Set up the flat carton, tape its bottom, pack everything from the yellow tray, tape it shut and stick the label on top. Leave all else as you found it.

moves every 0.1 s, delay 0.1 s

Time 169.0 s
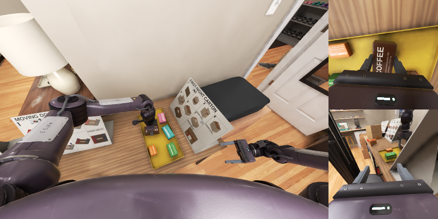C555 R579656288402521496496500600080e628562251 L477676332500600500483500599056e416572300 E500554

L465460484505497496500
L455466480506497495500
L450472477507497495500
L449474475507496495500
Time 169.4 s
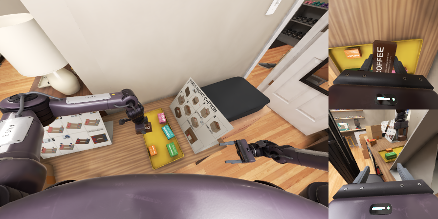C555 R579656289402521496496500600080e629562252 L461660325506599509479492597056e391564285 E500554

L449476473506495495500
L449478473505495495500
L449479472505495495500
L448480471504495495500
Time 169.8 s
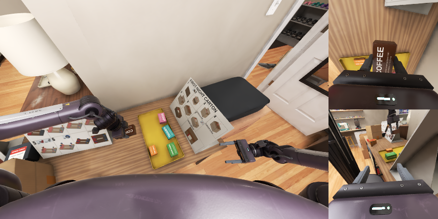C554 R579656289402521496496500600080e629563252 L439650313512597519471485594056e372556254 E500554

L447481470503495496500
L448481470502495497500e497483423
L448482470501495498500e507487429
L448482469500495498500e514491436
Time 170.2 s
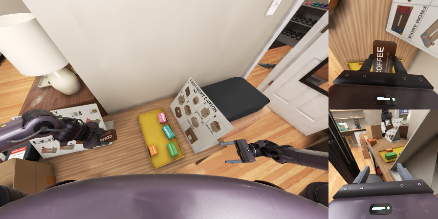C554 R579655289402521496496500600080e629563252 L417641301516596525463483591056e371548219 E500554

L448483468499495499500e518491446
L447484467497495500500e518492457
L447484467496496500500e516492465
L447484467496496501500e515491474
